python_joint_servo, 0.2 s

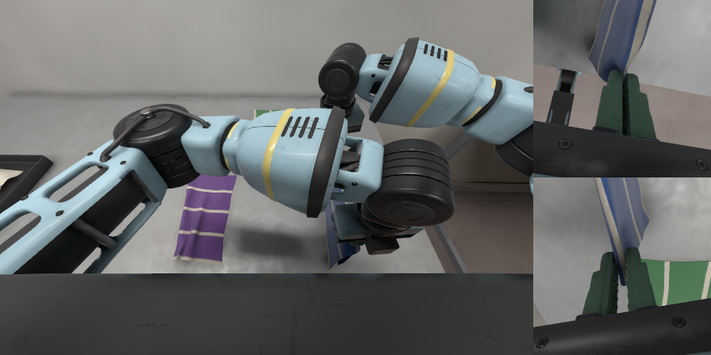R joints 115 30 -89 92 85 -99 -121, 535 -173 938, -1 -16 -99, -4 99 -16, 10. L joints 109 -13 -86 99 81 -89 114, 292 -179 939, 1 -15 -99, 4 -99 15, 3. Torso joints 414. Base. Head 0 55. Camera 182 0 1309, 57 0 -82, 0 -100 0
right.servo_j([2.005, 0.532, -1.556, 1.608, 1.482, -1.725, -2.107])
right.gripper.move(0.010)
left.servo_j([1.906, -0.232, -1.496, 1.733, 1.408, -1.554, 1.989])
left.gripper.move(0.003)
torso.move(0.414)
base.move(0.000, 0.000, 0.000)
head.move(-0.001, 0.960)

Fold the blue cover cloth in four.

right.servo_j([2.034, 0.536, -1.562, 1.612, 1.487, -1.771, -2.103])
right.gripper.move(0.006)
left.servo_j([1.915, -0.239, -1.470, 1.732, 1.407, -1.544, 1.985])
left.gripper.move(0.005)
head.move(0.000, 0.959)
